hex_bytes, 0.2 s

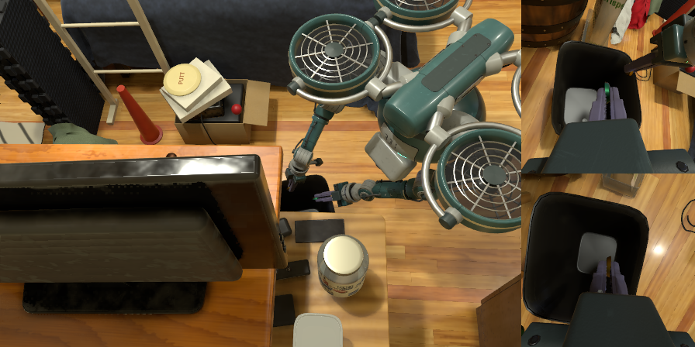R -100 1747 755, -25 96 -10, -28 2 96, 5. L 4 1690 684, -73 66 19, -17 -43 89, 5. Camera 2114, -11 90 42, 99 12 0

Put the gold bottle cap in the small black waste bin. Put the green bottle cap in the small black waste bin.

7C38068DA800800800FFF7777A1895800800800FFF
